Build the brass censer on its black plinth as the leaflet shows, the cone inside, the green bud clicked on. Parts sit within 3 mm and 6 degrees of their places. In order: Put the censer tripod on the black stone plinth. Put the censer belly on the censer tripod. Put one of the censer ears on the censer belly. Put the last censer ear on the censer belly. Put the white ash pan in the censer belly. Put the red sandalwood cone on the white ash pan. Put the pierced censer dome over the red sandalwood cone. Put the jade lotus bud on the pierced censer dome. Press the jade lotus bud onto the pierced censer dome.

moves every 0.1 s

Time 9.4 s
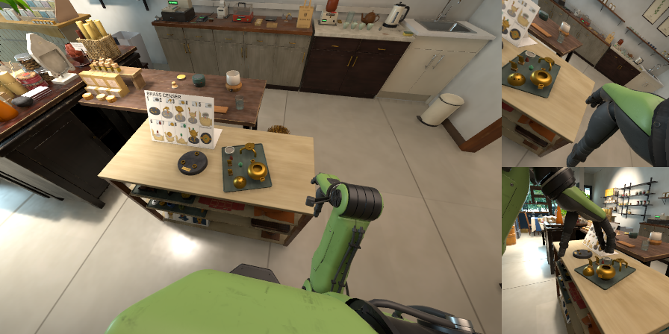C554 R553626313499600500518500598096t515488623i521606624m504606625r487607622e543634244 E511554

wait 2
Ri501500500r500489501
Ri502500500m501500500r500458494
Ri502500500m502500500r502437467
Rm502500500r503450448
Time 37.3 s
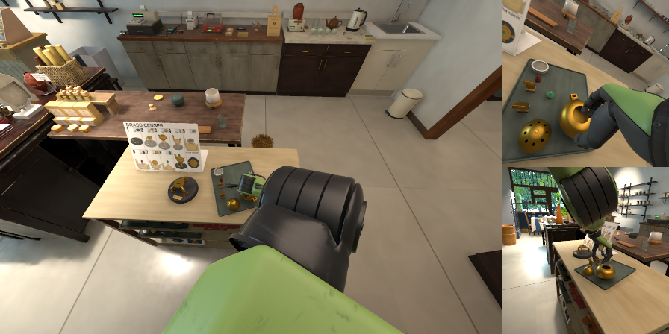C554 R494688351493599489520512597043t515518624i523575626m506576625r490540566e558619299 E442554

R501514500499499501500
R500508500
R500503500
hold
hold
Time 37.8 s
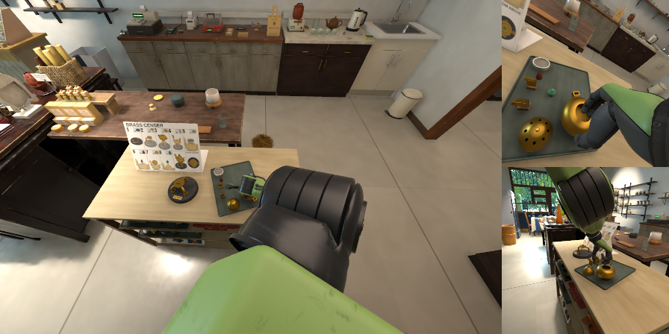C554 R494690351492599488519513597043t515518624i523575626m506576625r490540566e557620298 E442554

hold
hold
hold
R501500500
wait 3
R500506500499500500500
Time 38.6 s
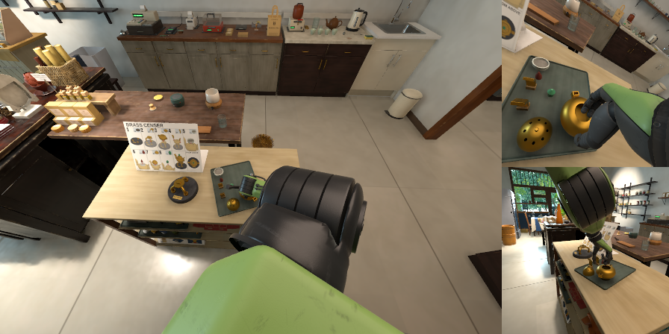C554 R495690351492599488519513597043t515518624i523575626m506576625r490540566e558620298 E442554

R500512501
R499518500498499500500
R499521500498499500500
R500519500498499500500
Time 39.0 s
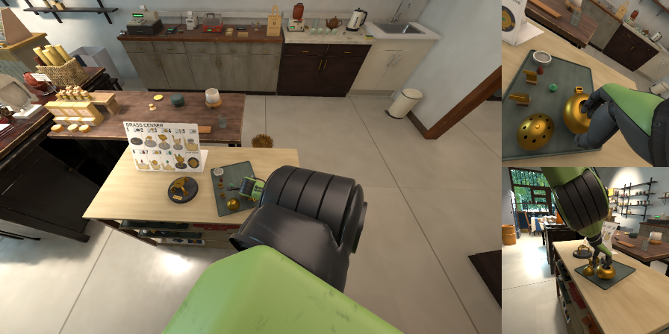C554 R494697351493599485518516597043t515518624i523575626m506576625r490540566e555622297 E442554

R501513500
R501507500
R500502500
hold
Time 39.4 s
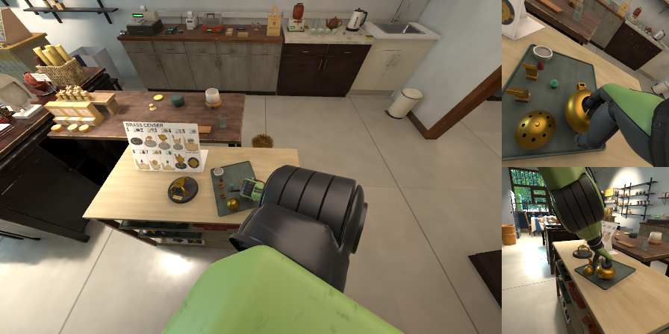C554 R495701351493598484517517597043t515518624i523575626m506576625r490540566e553623296 E442554

hold
hold
Rt500505500i500496500m500496500
Rt500506500i500495500m500495500
Ri500495500m500495500
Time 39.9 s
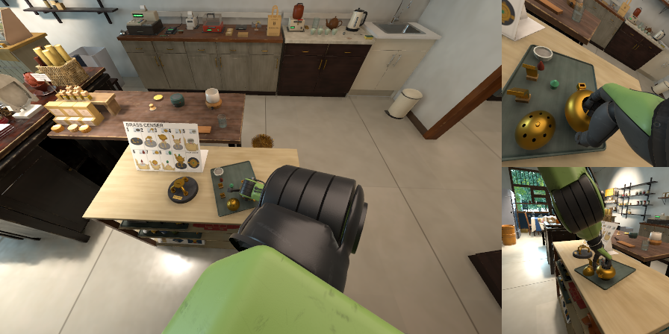C554 R495701351492598484518517597034t515523624i523571626m506572625r490540566e553623296 E442554

Rt500505500i500495500m500495500
Rt500504500i500495500m500495500
Rt500504500i500495500m500495500
Rt500505500i500494500m500495500
